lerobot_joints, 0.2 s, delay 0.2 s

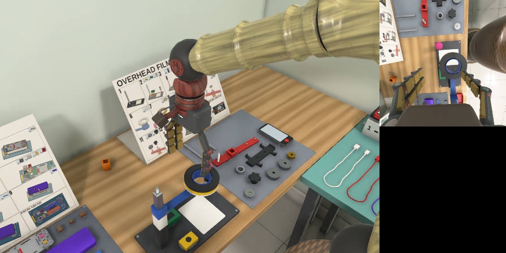R joints -8 -13 26 105 0 61 99, 454 58 215, 0 0 -100, -100 2 0, 102. Torso joints 63. Base. Camera 32 440 795, 57 -52 -64, -67 -74 0
{"j1.pos": -7.7, "j2.pos": -12.6, "j3.pos": 26.3, "j4.pos": 105.3, "j5.pos": 0.1, "j6.pos": 60.8, "j7.pos": 99.0, "grip.pos": 77, "t1.pos": 63.5, "forward.pos": 0.0, "left.pos": 0.0, "turn_left.pos": 0.0}

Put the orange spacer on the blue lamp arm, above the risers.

{"j1.pos": -9.4, "j2.pos": 0.9, "j3.pos": 25.0, "j4.pos": 92.2, "j5.pos": -0.1, "j6.pos": 61.5, "j7.pos": 107.9, "grip.pos": 47, "t1.pos": 63.4, "forward.pos": 0.1, "left.pos": -0.1, "turn_left.pos": 0.0}
